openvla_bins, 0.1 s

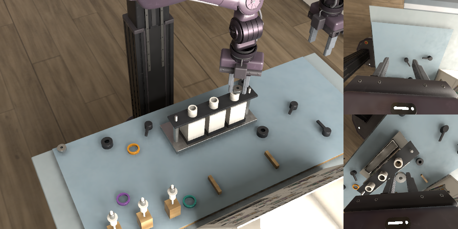R 185 -74 1271, 1 67 74, 99 12 -12, 27. L 442 -208 1355, 1 67 74, 44 67 -60, 60. Base. Camera 1933, -1 -67 -74

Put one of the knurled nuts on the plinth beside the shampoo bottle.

138 118 133 128 124 124 36 128 128 128 128 128 128 140 128 128 128
